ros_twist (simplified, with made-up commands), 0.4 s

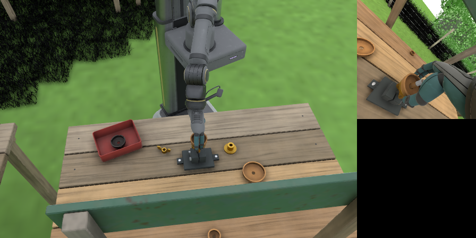R 544 -286 933, 0 0 -100, 86 -51 0, 51, tips 12 6 104, 20 70 105, 6 69 105. Camera 1015 -580 1740, -56 27 -78, 46 89 -3

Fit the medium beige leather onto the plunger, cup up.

twist: {linear: {x: 0.000, y: 0.000, z: 0.000}, angular: {x: 0.00, y: 0.00, z: 0.00}}
gripper: {position: 0.061}
thumb: {thumb_x: 0.000, thumb_y: -0.016, thumb_z: 0.000}
index: {index_x: 0.001, index_y: 0.020, index_z: 0.000}
middle: {middle_x: 0.000, middle_y: 0.017, middle_z: 0.000}
